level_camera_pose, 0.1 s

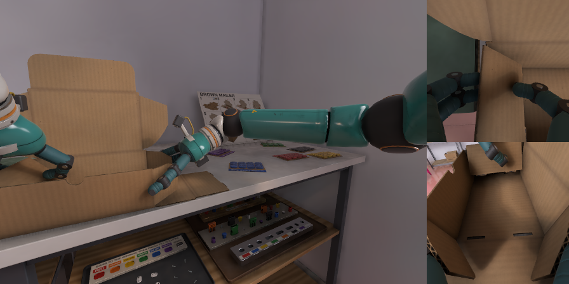R -138 141 366, -80 46 -38, -40 6 91, 126, tips 0 -87 138, 12 84 140, -12 83 141. L -331 123 311, -32 77 55, 91 9 39, 36, tips 0 27 129, 12 -27 131, -12 -26 131. Base. Camera 956, 0 18 98, 100 0 0
R465535341420546462460506591126t500500500i500500500m500500500 L417531328468577555591509539036t500500500i500500500m500500500 B500500500

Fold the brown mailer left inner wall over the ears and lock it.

Rt500501500i500499500 L417537328466576555591513539033t500498500i500503499m500503499
